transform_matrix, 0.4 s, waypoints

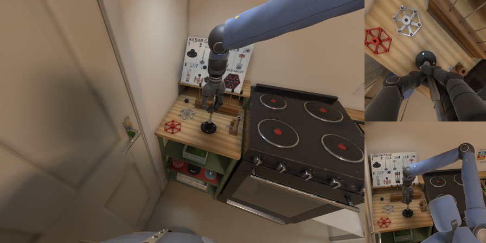R 735 -60 156, 3 -3 -100, 45 -89 4, 0, tips 0 -8 175, 15 -1 174, -15 -2 173. Base. Camera 138 8 655, 69 10 -71, 15 -99 0
matrix: 0.894 0.446 0.034 0.735 0.447 -0.894 -0.030 -0.060 0.017 0.042 -0.999 0.156; gripper: 0.000; thumb: 0.000 -0.008 0.175; index: 0.015 -0.001 0.174; middle: -0.015 -0.002 0.173
base: 0.000 0.000 0.000

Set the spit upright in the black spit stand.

matrix: 0.894 0.447 0.036 0.735 0.448 -0.894 -0.030 -0.060 0.019 0.043 -0.999 0.157; gripper: 0.030; thumb: 0.000 -0.027 0.176; index: 0.015 0.028 0.178; middle: -0.015 0.027 0.179
